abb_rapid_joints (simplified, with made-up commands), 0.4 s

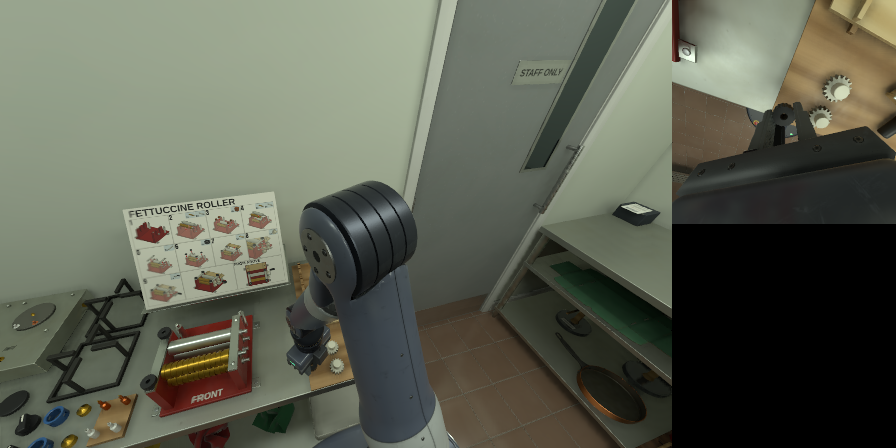R joints -23 31 120 0 30 -16, 333 119 60, -1 0 -100, 63 -78 0, 29. Torso joints 568. Base. Camera 25 132 749, 78 -20 -59, -25 -97 0
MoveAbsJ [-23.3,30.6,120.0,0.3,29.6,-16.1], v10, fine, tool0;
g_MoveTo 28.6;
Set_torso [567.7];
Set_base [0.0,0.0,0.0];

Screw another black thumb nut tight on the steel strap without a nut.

MoveAbsJ [-27.2,28.3,112.2,-0.2,39.8,-45.2], v150, fine, tool0;
g_MoveTo 18.8;
Set_base [0.1,0.1,0.0];
